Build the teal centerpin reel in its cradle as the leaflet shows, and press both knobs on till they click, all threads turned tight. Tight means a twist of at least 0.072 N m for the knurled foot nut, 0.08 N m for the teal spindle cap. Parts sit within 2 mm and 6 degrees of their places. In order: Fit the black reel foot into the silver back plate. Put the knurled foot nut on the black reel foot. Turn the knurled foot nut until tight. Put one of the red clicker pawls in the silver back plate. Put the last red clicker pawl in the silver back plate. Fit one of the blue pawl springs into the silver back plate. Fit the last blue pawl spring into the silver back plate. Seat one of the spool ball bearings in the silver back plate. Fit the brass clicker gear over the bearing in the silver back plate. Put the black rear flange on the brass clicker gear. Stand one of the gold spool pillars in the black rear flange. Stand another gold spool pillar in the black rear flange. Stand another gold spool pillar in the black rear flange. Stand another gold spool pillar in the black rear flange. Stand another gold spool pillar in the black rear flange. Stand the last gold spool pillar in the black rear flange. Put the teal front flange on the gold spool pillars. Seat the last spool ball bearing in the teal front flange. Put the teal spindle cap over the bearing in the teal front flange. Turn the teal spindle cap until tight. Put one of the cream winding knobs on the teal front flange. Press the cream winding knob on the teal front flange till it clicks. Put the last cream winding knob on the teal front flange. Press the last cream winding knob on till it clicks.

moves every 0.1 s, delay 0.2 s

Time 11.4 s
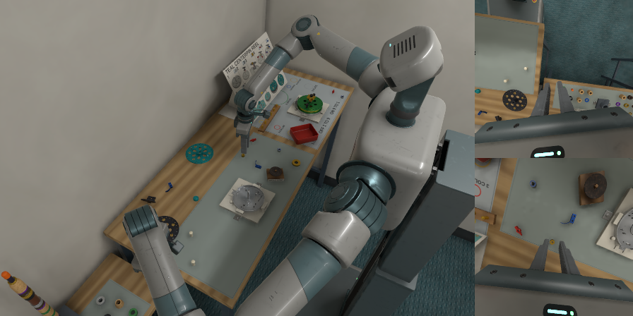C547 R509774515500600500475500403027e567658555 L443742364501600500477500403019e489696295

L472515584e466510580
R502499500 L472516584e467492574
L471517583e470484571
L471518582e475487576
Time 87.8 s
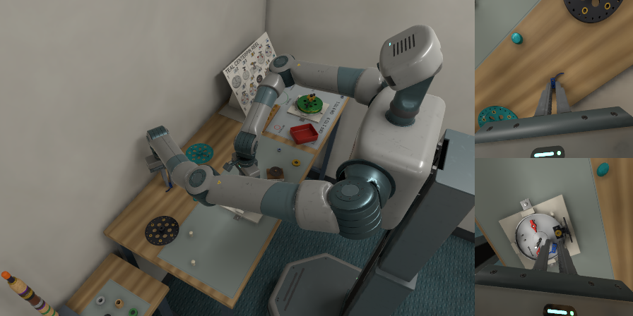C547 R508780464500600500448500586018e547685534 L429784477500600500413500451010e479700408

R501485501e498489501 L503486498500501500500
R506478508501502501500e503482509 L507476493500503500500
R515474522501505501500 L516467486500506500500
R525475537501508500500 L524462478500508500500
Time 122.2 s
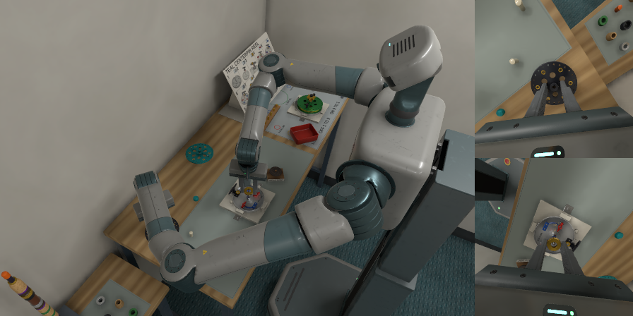C547 R511768455503599514402500520036e535675521 L429782421500600500414500449034e469704347

R502519500
R502516501
R501513501
R501511501
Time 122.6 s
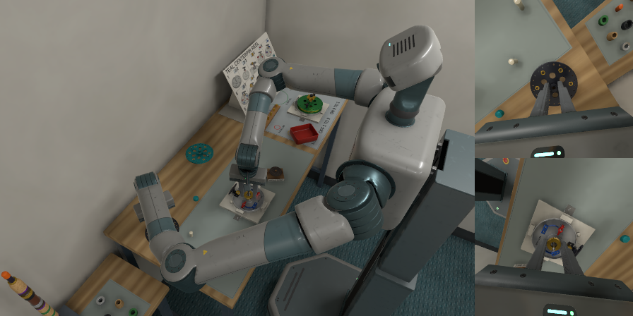C547 R511775455503599514402500520036e536680521 L429783421500600500414500449021e469704347

R501510500e500504499
hold
R501503500
hold
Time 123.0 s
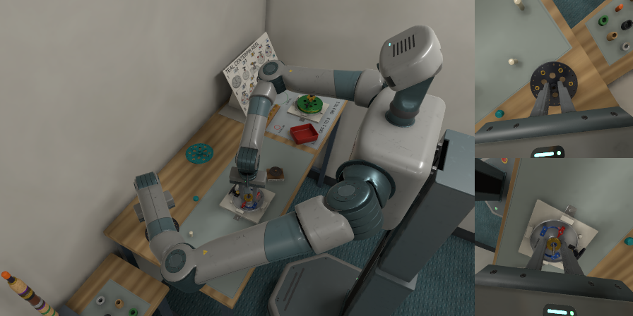C547 R511779455503599514402500520036e536682520 L429783421500600500414500449021e469704347

hold
R501501500500500500510
R501501500500500500507
hold
hold
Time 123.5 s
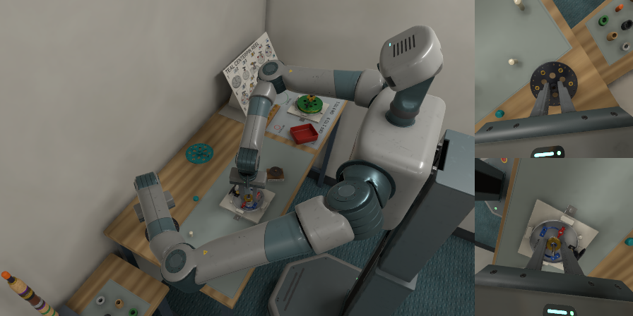C547 R511779455503599514402500520041e535682520 L430783421500600500414500449021e469704347

R502497501
R502490501
R501479501 L501498501
R501460500 L501491501
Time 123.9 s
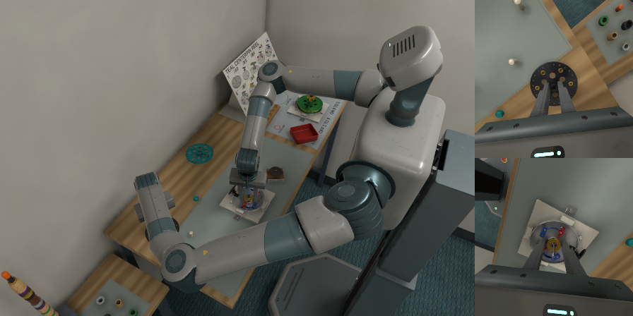C547 R511779455503599514402500520043e535682520 L430783421500600500414500449021e469704347

R501443500 L503481501e496490500
R502428503 L513468505500502500500
R504423510500501500500 L527459511500504500500
R508437531499504500500 L547460519500507500500
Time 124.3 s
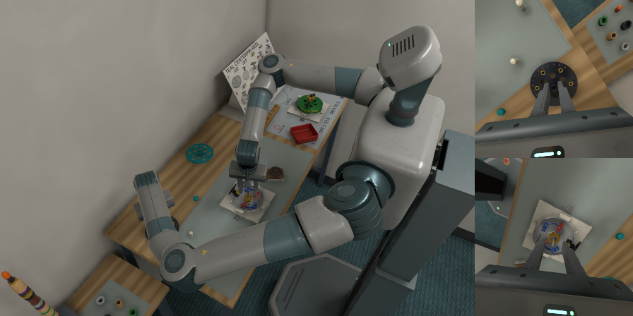C547 R511767455503599514402500520043e535676521 L430780422501600500414501449021e469703346

R512457555498506500478 L563465526500510500500
R515478575498509500500e552482563 L574473531500513500500
R516492584497511501500e562491567 L578477534500515500500
R517500587497513501500e566498563 L581481534500516499500
